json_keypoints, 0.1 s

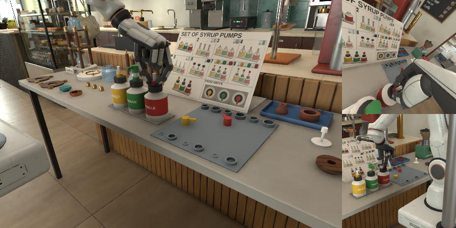R 572 -94 140, 0 -1 -100, 45 -89 1, 13, tips 22 49 176, 34 83 178, 9 83 178, -14 61 79, -31 60 72. Base. Camera 19 -576 338, 73 55 -41, 59 -81 -4
{"arm": {"points": [571.8, -93.2, 260.3, 564.0, -79.5, 140.2, 579.0, -108.9, 140.4], "thumb": [21.8, 48.6, 176.4], "index": [33.7, 83.0, 178.0], "middle": [9.2, 82.7, 177.8], "ring": [-14.3, 60.7, 79.4], "little": [-31.4, 59.8, 72.4]}, "base": [0.0, 0.0, 0.000]}

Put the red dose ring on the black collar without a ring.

{"arm": {"points": [571.7, -93.3, 260.3, 566.8, -85.3, 140.2, 576.0, -103.3, 140.3], "thumb": [22.8, 54.6, 175.4], "index": [32.7, 80.0, 177.0], "middle": [9.2, 79.7, 176.8], "ring": [-14.5, 61.1, 78.9], "little": [-30.8, 59.7, 72.4]}}
